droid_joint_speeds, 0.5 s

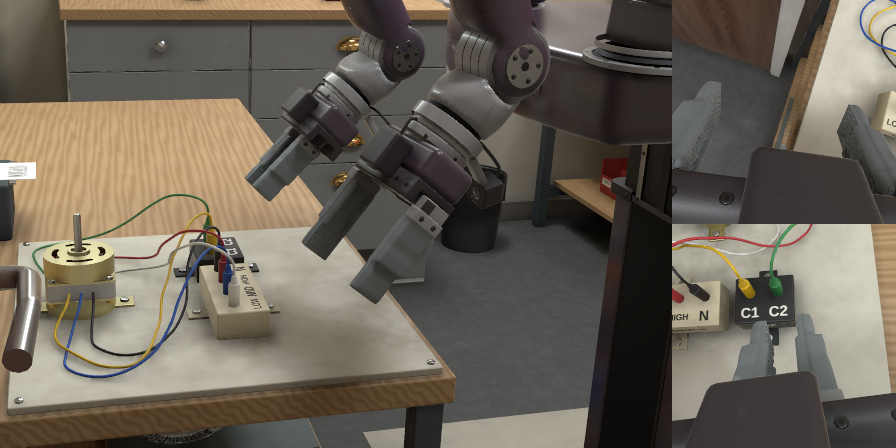R joints -23 48 33 131 12 -76 8, 382 -105 98, 71 8 -70, 12 -99 0, 21. L joints 11 26 42 132 -1 -60 0, 378 244 134, 63 10 -77, 16 -99 0, 94. Torso joints 809. Base. Camera 606 1031 459, -25 -91 -33, -97 25 4

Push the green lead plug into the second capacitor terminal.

[0.14, -0.39, -0.04, 0.25, -0.12, 0.30, -0.09, 0.00, 0.00, -0.01, -0.01, 0.00, 0.00, 0.01, 0.00, 0.00, -0.002, 0.000, 0.000, 0.000]
